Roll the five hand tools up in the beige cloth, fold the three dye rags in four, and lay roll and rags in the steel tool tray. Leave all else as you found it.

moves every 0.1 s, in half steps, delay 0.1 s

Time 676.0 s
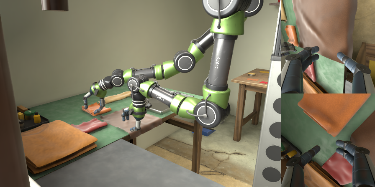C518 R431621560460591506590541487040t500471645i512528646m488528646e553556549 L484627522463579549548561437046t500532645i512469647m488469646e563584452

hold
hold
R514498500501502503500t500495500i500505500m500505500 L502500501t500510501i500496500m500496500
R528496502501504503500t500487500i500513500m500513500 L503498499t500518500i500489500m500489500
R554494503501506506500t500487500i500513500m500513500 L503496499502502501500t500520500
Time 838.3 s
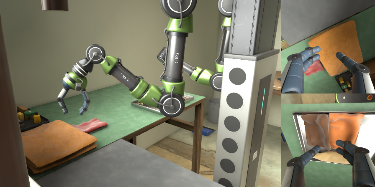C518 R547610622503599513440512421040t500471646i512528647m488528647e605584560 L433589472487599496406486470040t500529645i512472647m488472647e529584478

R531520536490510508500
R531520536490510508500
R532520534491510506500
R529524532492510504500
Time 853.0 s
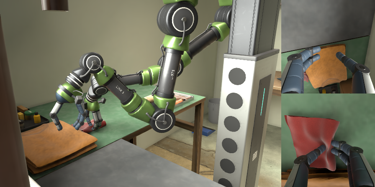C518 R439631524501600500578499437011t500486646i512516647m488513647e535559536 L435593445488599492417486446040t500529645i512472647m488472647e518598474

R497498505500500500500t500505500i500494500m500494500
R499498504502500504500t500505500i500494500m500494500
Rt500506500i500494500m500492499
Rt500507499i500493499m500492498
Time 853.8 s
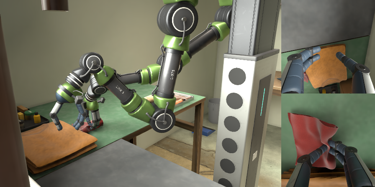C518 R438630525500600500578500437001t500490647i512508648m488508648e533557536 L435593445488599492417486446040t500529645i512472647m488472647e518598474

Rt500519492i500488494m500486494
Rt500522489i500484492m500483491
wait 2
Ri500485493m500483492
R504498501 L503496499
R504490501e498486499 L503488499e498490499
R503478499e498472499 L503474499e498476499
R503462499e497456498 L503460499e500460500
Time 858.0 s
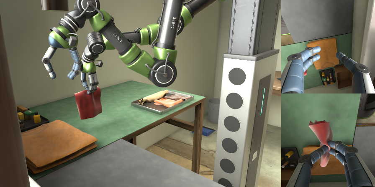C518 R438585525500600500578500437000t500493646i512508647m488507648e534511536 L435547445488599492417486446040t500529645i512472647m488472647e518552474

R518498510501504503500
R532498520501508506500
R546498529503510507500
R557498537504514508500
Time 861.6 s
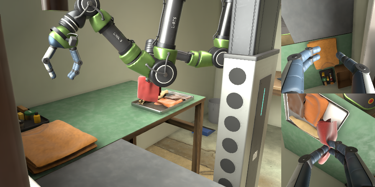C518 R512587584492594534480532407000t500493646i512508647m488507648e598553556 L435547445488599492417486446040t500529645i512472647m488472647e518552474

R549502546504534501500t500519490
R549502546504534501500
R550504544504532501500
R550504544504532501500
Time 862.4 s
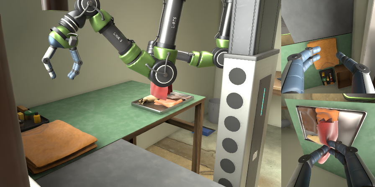C518 R528588599505592539448536423000t500493646i512508647m488507648e602553558 L435547445488599492417486446040t500529645i512472647m488472647e518552474

R526518523500512500500
hold
hold
hold
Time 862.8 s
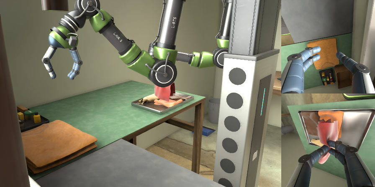C518 R532592604508592539441536427000t500493646i512508647m488507648e603553558 L435547445488599492417486446040t500529645i512472647m488472647e518552474

hold
hold
hold
hold
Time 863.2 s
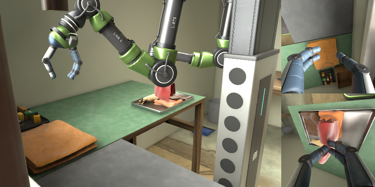C518 R533592604508592539441536428000t500493646i512508647m488507648e603553558 L435547445488599492417486446040t500529645i512472647m488472647e518552474

hold
R503502499
R504506498500498500500
R505512493500496500500
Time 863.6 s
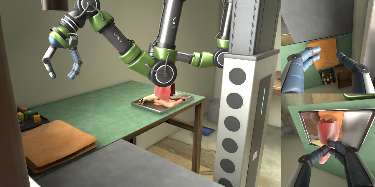C518 R533592604508592539441536427000t500493646i512508647m488507648e603553558 L435547445488599492417486446040t500529645i512472647m488472647e518552474

R505518489500494500500
R500520486499494502500
R495518482499494502500
R489516480498494503500
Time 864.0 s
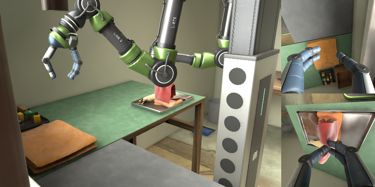C518 R533595602507592539443536426000t500493646i512508647m488507648e605553558 L435547445488599492417486446040t500529645i512472647m488472647e518552474

R486514478496494502500
R485512480496494502500
R483510479496494502500
R483512479496494502500
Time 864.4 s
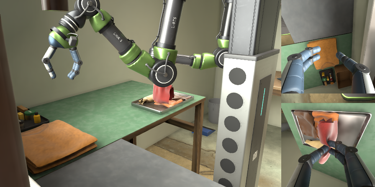C518 R530597599505593538446534423000t500493646i512508647m488507648e604553558 L435547445488599492417486446040t500529645i512472647m488472647e518552474

R485514480
R485516483498496503500
R485518483
R485518483
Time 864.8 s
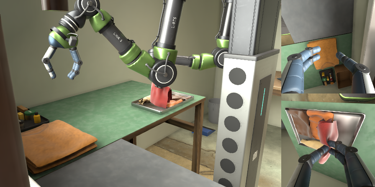C518 R527600595503593536447532421000t500493646i512508647m488507648e603553558 L435547445488599492417486446040t500529645i512472647m488472647e518552474

R485518483499498502500
R485518483497498501500
R485520483
R484522484
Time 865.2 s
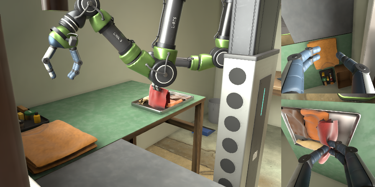C518 R524603592502593536448531421000t500493646i512508647m488507648e600553558 L435547445488599492417486446040t500529645i512472647m488472647e518552474

R487524487
R488524489498502499500
R488524489
R488524489498504499500
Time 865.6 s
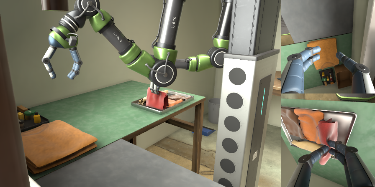C518 R521607590502594535448531421000t500493646i512508647m488507648e597552557 L435547445488599492417486446040t500529645i512472647m488472647e518552474

R491526489
R489526488500504500500
R490526490
R490528490498504499500
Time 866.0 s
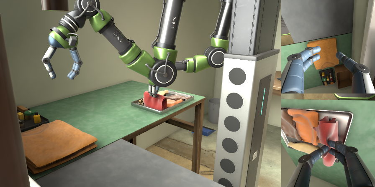C518 R519611588504594535447531421000t500493646i512508647m488507648e594552557 L435547445488599492417486446040t500529645i512472647m488472647e518552474

R490528493498506496500
R493528493499508494500
R495530494500510493500
R495530494500508493500
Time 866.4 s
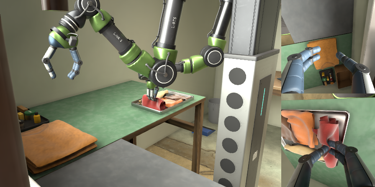C518 R517616587507594534445532423000t500493646i512508647m488507648e589551557 L435547445488599492417486446040t500529645i512472647m488472647e518552474

R493530495500508493500
R493528495500508493500
R495526497499508494500
R498520496501508496500
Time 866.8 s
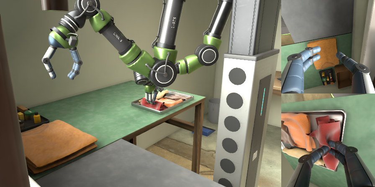C518 R516621586513593534443535426000t500493646i512508647m488507648e582549557 L435547445488599492417486446040t500529645i512472647m488472647e518552474

R499514497
hold
hold
hold
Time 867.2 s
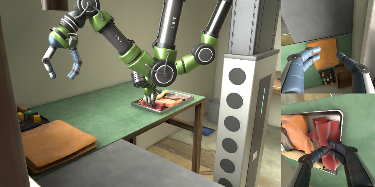C518 R516624586515593534441536428000t500493646i512508647m488507648e578548557 L435547445488599492417486446040t500529645i512472647m488472647e518552474

hold
R502490501497500501500
R503480502493500503500
R508462506487502508500
R512444508481502514500
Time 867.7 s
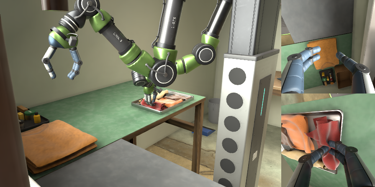C518 R515622586514594532441534427000t500493646i512508647m488507648e578548557 L435547445488599492417486446040t500529645i512472647m488472647e518552474

R515432510477502516500
R515426513473500518500
R515428513473500518500
R514434512472502520500
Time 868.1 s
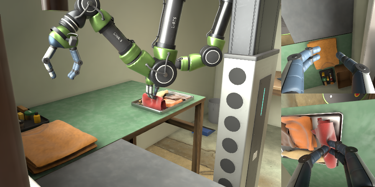C518 R517612587506598519438518424000t500493646i512508647m488507648e588551558 L435547445488599492417486446040t500529645i512472647m488472647e518552474

R512440511472502520500
R512444511472502520500
R511446512472502520500
R514450512472502520500
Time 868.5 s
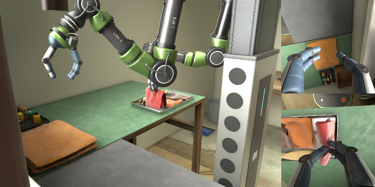C518 R519602589495600503436499423000t500493646i512508647m488507648e595552560 L435547445488599492417486446040t500529645i512472647m488472647e518552474

R512452511472502520500
R512456511475502519500
R510464510480500515500
R507476507486500510500
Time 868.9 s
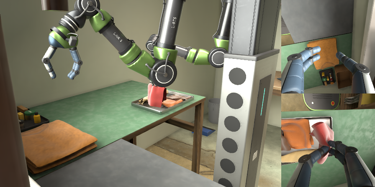C518 R520594590484598487436480426000t500493646i512508647m488507648e599553560 L435547445488599492417486446040t500529645i512472647m488472647e518552474

R505486503
R503494502496500502500
hold
R503498499
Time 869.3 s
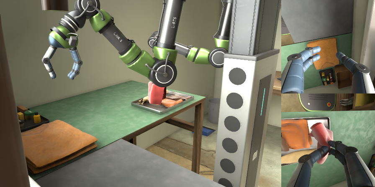C518 R520592591481597483437474427000t500493646i512508647m488507648e600553561 L435547445488599492417486446040t500529645i512472647m488472647e518552474

hold
hold
hold
hold
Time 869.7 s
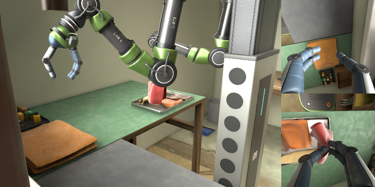C518 R520592591480596482437474427000t500493646i512508647m488507648e600553561 L435547445488599492417486446040t500529645i512472647m488472647e518552474

hold
hold
hold
R498500496499500502500
R491498489498500503500
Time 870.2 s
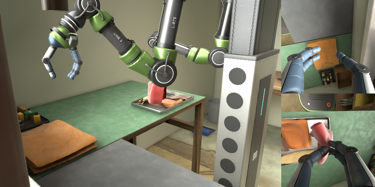C518 R520592591480596482437474427000t500493646i512508647m488507648e600553561 L435547445488599492417486446040t500529645i512472647m488472647e518552474

R481498478497500505500
R471496468495500507500
R462496460494500508500
R458496454493500510500
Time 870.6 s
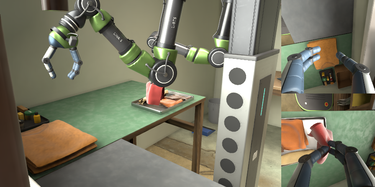C518 R517591587478596481438471427000t500493646i512508647m488507648e599553561 L435547445488599492417486446040t500529645i512472647m488472647e518552474

R457500453494500513500
R457502453492498512500
R457506453492498512500
R457510453490500510500
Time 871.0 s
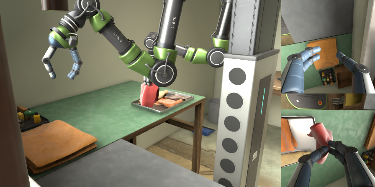C518 R509592579472593477440465428000t500493646i512508647m488507648e596552560 L435547445488599492417486446040t500529645i512472647m488472647e518552474

R460514456490500510500
R464520461490500508500
R473528469488500506500
R484538481488500506500
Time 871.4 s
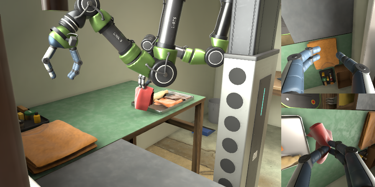C518 R502594572468591472442458430000t500494646i512508647m488506648e594552560 L435547445488599492417486446040t500529645i512472647m488472647e518552474

R498546496487502505500
R510552507487502505500
R522550520488502504500
R531546529492500504500
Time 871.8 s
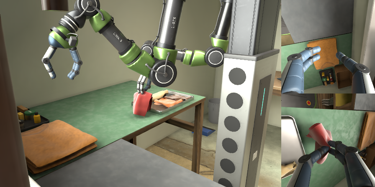C518 R501602571465587466443451434000t500494646i512508647m488506648e594552561 L435547445488599492417486446040t500529645i512472647m488472647e518552474

R537538535494500505500
R537532535
R531524529498500503500
R522516520
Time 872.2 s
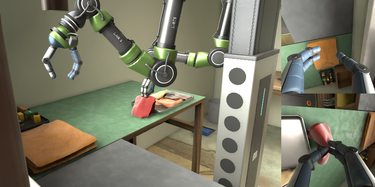C518 R506608576463585463444448436000t500494646i512508647m488506648e599553561 L435547445488599492417486446040t500529645i512472647m488472647e518552474

R514508512
hold
hold
hold
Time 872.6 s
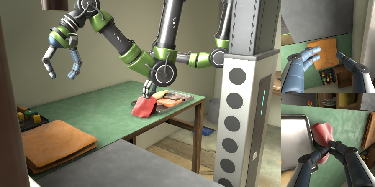C518 R508610578463585462444447436000t500494646i512508647m488506648e601553560 L435547445488599492417486446040t500529645i512472647m488472647e518552474

hold
hold
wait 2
R506500502499500502500
R510502507
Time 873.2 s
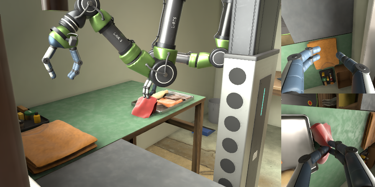C518 R508610578463585463444447436000t500494646i512508647m488506648e601553560 L435547445488599492417486446040t500529645i512472647m488472647e518552474

R517508514497500501500
R521510519497500501500
R526514525497502501500
R528514526496502502500
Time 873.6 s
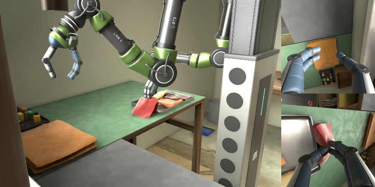C518 R510611581462584461445446436000t500494646i512508647m488506648e602553560 L435547445488599492417486446040t500529645i512472647m488472647e518552474

R530516528
R530516528496500502500
R530516528
R528514529497500501500
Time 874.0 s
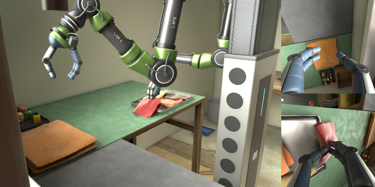C518 R515614585461583460445444438000t500494646i512508647m488506648e604553560 L435547445488599492417486446040t500529645i512472647m488472647e518552474

R528512529
R530512528
R530512528497500501500
R530512528
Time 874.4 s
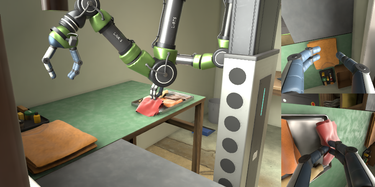C518 R519616590461583459445444438000t500494646i512508647m488506648e606553559 L435547445488599492417486446040t500529645i512472647m488472647e518552474

R530512528
R531512529
R531512529497500501500
R530510530
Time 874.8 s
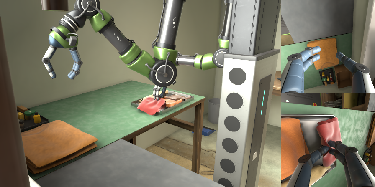C518 R524619595461582458445443439000t500494646i512508647m488506648e607553559 L435547445488599492417486446040t500529645i512472647m488472647e518552474

R528510529
R528508526
R522506520499500502500
R517504514
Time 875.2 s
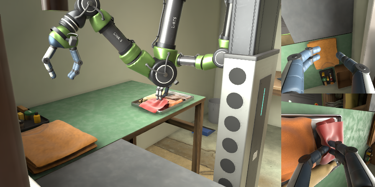C518 R528620599461581457445442440000t500494646i512508647m488506648e607553559 L435547445488599492417486446040t500529645i512472647m488472647e518552474

hold
hold
hold
hold
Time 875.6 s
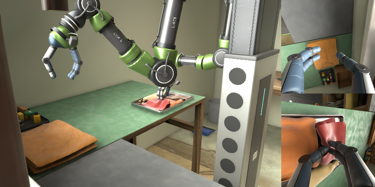C518 R530621601460581456446441440000t500494646i512508647m488506648e607553559 L435547445488599492417486446040t500529645i512472647m488472647e518552474

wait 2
R503500502
R505500503499500502500
R509502508498500503500
R512504511497500505500
R515506513494502505500
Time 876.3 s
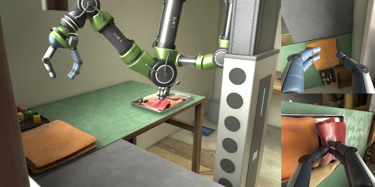C518 R530621601460580456446440440000t500494646i512508647m488506648e607553559 L435547445488599492417486446040t500529645i512472647m488472647e518552474

R515508513493502507500
R514508512493500507500
R514510512493500507500
R510508510494500505500
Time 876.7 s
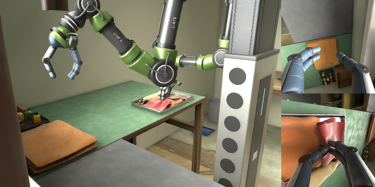C518 R532622603457577453448436443000t500494646i512508647m488506648e607553559 L435547445488599492417486446040t500529645i512472647m488472647e518552474

R508506506
R505502503
R504500501499500502500
hold
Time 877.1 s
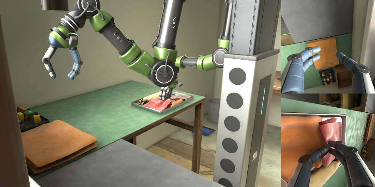C518 R533623604455575451450434445000t500494646i512508647m488506648e607553560 L435547445488599492417486446040t500529645i512472647m488472647e518552474

hold
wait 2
Rt500511493i500491495m500490494
Rt500499498i500501498m500502498
Rt500489500i500508500m500510499
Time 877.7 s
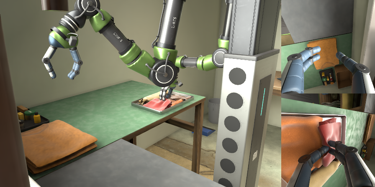C518 R533623605455574451450433445000t500493645i512508647m488506647e607553560 L435547445488599492417486446040t500529645i512472647m488472647e518552474

Rt500488500i500509500m500511500
Rt500489501i500509501m500510501
Rt500496500i500504500m500504500
Rm500501500
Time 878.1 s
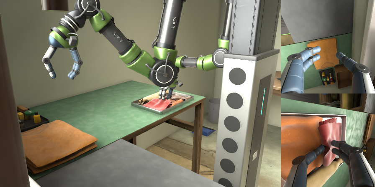C518 R533623605455574451450433445018t500481645i512517647m488517647e607553560 L435547445488599492417486446040t500529645i512472647m488472647e518552474

R502498501
hold
R503496502
R505494503
R505492503t500496500i500505500m500505500
R506494502t500492500i500509500m500509500
R506494502t500492500m500508500
